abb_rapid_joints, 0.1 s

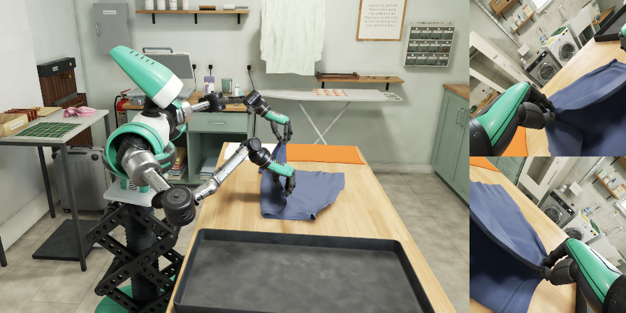R joints 71 47 -53 111 45 -79 45, 580 -148 247, 14 1 -99, 98 14 14, 0, tips 16 38 125, 22 50 126, 8 49 126, -12 47 121, -28 49 109. L joints 104 55 -79 112 63 -65 47, 579 136 339, 24 -6 -97, -93 26 -25, 0, tips 15 -37 125, 23 -51 126, 1 -51 127, -13 -47 122, -28 -49 109. Torso joints 220. Base. Camera 512 -1431 879, -8 93 -37, 100 9 0
T_ROB_R: MoveAbsJ [70.7,47.3,-53.0,111.4,44.8,-78.7,44.6], vmax, fine, tool0;
T_ROB_R: g_MoveTo 0.0;
T_ROB_R: Set_thumb [16.4,38.2,125.0];
T_ROB_R: Set_index [22.3,50.2,125.6];
T_ROB_R: Set_middle [8.0,49.4,126.4];
T_ROB_R: Set_ring [-12.5,47.0,121.2];
T_ROB_R: Set_little [-28.0,49.3,109.3];
T_ROB_L: MoveAbsJ [104.0,55.1,-79.1,112.0,62.5,-65.3,46.5], vmax, fine, tool0;
T_ROB_L: g_MoveTo 0.0;
T_ROB_L: Set_thumb [15.2,-36.9,125.1];
T_ROB_L: Set_index [22.8,-51.1,125.9];
T_ROB_L: Set_middle [1.2,-50.8,126.7];
T_ROB_L: Set_ring [-12.7,-47.3,121.9];
T_ROB_L: Set_little [-27.9,-49.0,109.3];
Set_torso [219.6];
Set_base [0.0,0.0,0.0];

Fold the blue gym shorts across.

T_ROB_R: MoveAbsJ [70.6,47.5,-52.9,112.1,44.8,-79.0,44.9], vmax, fine, tool0;
T_ROB_R: Set_thumb [19.2,72.9,107.4];
T_ROB_R: Set_index [18.4,29.1,115.5];
T_ROB_R: Set_middle [4.7,37.7,119.8];
T_ROB_R: Set_ring [-12.5,47.3,121.2];
T_ROB_R: Set_little [-28.0,49.2,109.3];
T_ROB_L: MoveAbsJ [104.2,55.5,-79.0,112.7,62.5,-65.6,46.9], vmax, fine, tool0;
T_ROB_L: Set_thumb [18.9,-72.3,108.1];
T_ROB_L: Set_index [18.3,-30.6,115.8];
T_ROB_L: Set_middle [4.7,-39.7,120.6];
T_ROB_L: Set_ring [-12.7,-47.2,121.8];
T_ROB_L: Set_little [-27.8,-49.8,109.3];
Set_base [6.5,-0.2,0.0];
